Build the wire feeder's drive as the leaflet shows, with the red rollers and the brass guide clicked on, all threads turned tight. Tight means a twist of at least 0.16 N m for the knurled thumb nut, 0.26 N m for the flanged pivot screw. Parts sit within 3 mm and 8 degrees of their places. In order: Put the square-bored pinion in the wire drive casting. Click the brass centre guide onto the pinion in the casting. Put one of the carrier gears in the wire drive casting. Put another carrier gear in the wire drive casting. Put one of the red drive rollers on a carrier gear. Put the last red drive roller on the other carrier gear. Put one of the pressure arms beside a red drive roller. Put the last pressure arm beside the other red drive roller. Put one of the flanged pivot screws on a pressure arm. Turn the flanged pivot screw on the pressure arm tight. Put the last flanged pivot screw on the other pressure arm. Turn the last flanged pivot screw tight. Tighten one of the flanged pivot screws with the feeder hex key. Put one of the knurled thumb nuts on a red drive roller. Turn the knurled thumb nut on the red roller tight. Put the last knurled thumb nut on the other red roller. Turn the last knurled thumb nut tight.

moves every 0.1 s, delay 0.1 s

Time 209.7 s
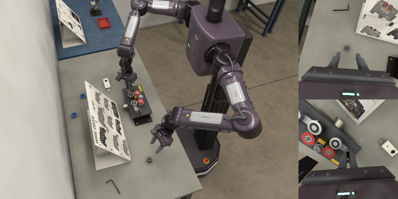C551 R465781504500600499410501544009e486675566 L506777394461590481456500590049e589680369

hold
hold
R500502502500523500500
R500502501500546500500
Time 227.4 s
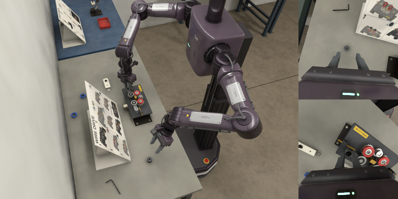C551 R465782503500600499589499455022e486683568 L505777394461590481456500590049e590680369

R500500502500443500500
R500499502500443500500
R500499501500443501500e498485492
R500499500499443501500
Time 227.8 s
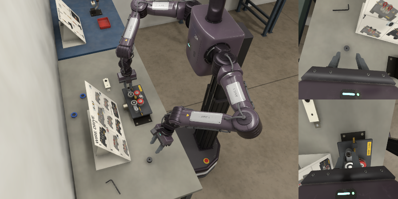C551 R465782504501600499591500541022e486678566 L506777394461590481456500590049e589680369

R500499500500442501500
R501499501500442501500e500484489
R501499501499443501500 Le496499500
R501499501500443500500e500488491
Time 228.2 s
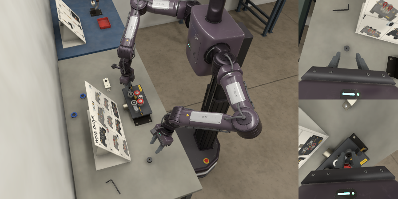C551 R464782503500600500525500597022e485671562 L505777394461590481456500590049e590680369

R501500501500443500500e499500496
R501501502500443500500e500502500
R501499502500443501500e500500499
R502499501500442501500e500501500
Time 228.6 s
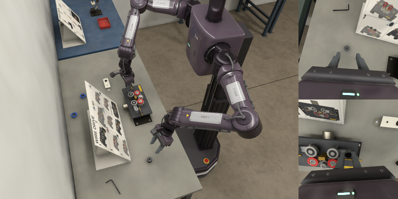C551 R464782503500600499442501581022e485668560 L505777394461590481456500590049e589679369

R501499501500442500500e500501499
R501500502500443500500e500499498
R501500502500443500500e499501498
R501500502500442500500e499502498
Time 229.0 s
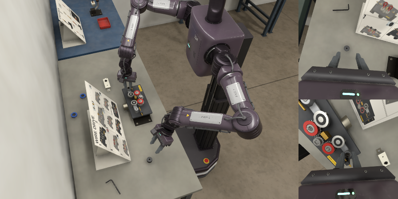C551 R465782503500600499400500506022e485667561 L506777394461590481456500590049e590680369

R500500502500442500500e500499497
R501500502500443501500
R501500502500447501478
R501500502500467500500
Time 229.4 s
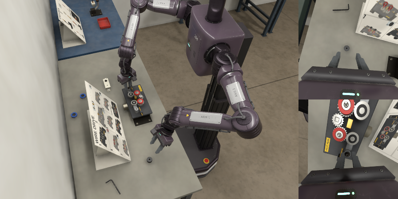C551 R465782503500600499432499427022e486666559 L506777394461590481456500590049e589680369

R500500502500489500500
hold
hold
hold
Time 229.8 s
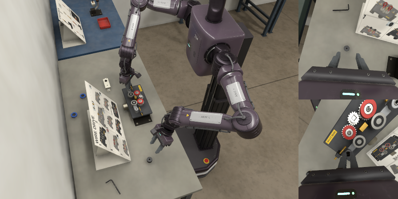C551 R465782504500600500456500410009e486663558 L505777394461590481456500590049e589679369

hold
hold
hold
R500500500499525500500
R500501500499549500500
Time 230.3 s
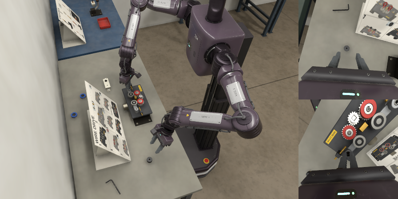C551 R465782504500600500452500412009e486663558 L505777394461590481456500590049e589679369

R500501500499557500500
R500501499499558500500
R499501499500559500500
R499501499500559500500
